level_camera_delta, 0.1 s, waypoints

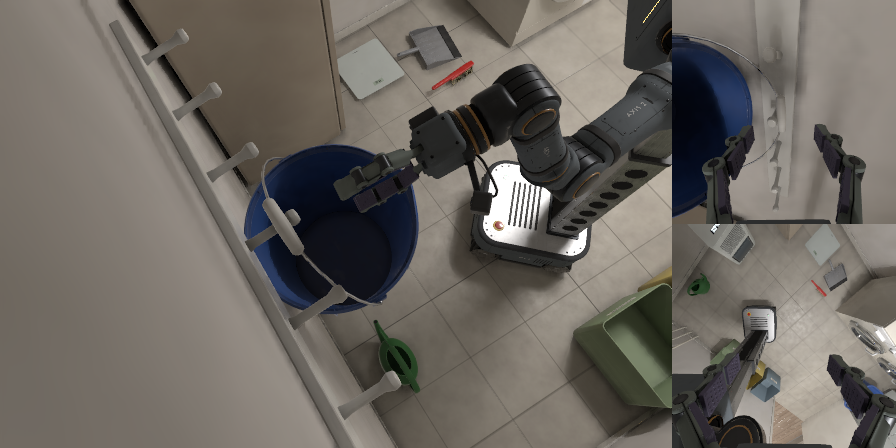R 476 727 1090, 0 100 0, 24 0 97, 106. L -23 556 229, -88 27 -39, -22 -96 -17, 78. Camera 2213, -8 94 32, 100 9 0

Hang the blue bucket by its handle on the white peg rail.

R500500500500500500500 L523491513500500500502
